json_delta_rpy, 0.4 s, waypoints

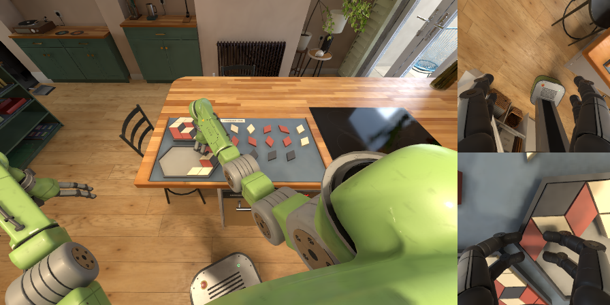R 633 -154 36, 1 0 -100, -55 84 0, 29, tips 18 -24 131, 18 21 131, -18 21 131, -18 -23 131. L 508 382 153, 0 0 -100, 29 -96 0, 126, tips 18 74 147, 18 -74 147, -18 -74 147, -18 74 147. Base. Head -25 53. Camera 103 -30 710, 55 -25 -80, -42 -91 0

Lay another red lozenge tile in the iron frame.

{"right": {"position": {"x": -5.3, "y": -32.9, "z": 19.8}, "rotation": {"roll": -0.1, "pitch": 0.0, "yaw": -4.9}, "grip": 0.37, "thumb": {"thumb_x": 0.0, "thumb_y": -7.1, "thumb_z": 0.0}, "index": {"index_x": 0.0, "index_y": 10.5, "index_z": 0.0}, "middle": {"middle_x": 0.0, "middle_y": 9.5, "middle_z": 0.0}, "ring": {"ring_x": 0.0, "ring_y": -8.5, "ring_z": 0.0}}, "left": {"position": {"x": -0.1, "y": -0.6, "z": 0.2}, "rotation": {"roll": 0.3, "pitch": 0.0, "yaw": 0.0}}, "base": {"forward": 0.0, "left": 0.2, "turn_left": 0.0}}
